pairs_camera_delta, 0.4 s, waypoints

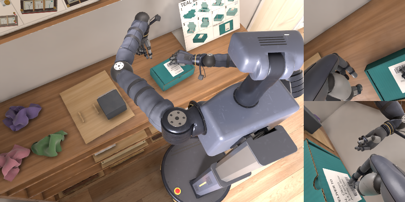R 112 -218 1319, -58 9 81, -79 -30 -54, 0, tips 8 46 122, 17 49 125, 7 44 69, -10 41 61, -21 40 55. L -18 -244 1244, 37 84 40, 55 15 -83, 8, tips 15 -30 124, 15 -64 126, 6 -44 74, -10 -40 66, -21 -39 60. Base. Camera 1171, -1 -44 -90

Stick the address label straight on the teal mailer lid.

R: position x=-5 y=-1 z=+14 grip=+1 thumb thumb_x=+8 thumb_y=+5 thumb_z=-1 index index_x=+1 index_y=-7 index_z=-3 middle middle_x=+0 middle_y=+0 middle_z=-1 ring ring_x=+0 ring_y=+0 ring_z=-1 little little_x=+0 little_y=+0 little_z=+0 | L: position x=+0 y=+0 z=+0 grip=+1 thumb thumb_x=+0 thumb_y=+0 thumb_z=+0 index index_x=-1 index_y=+0 index_z=+0 middle middle_x=+0 middle_y=+0 middle_z=+0 ring ring_x=+0 ring_y=+0 ring_z=+0 little little_x=+0 little_y=-1 little_z=+0 | base forward=+0 left=+0 turn_left=+0.0
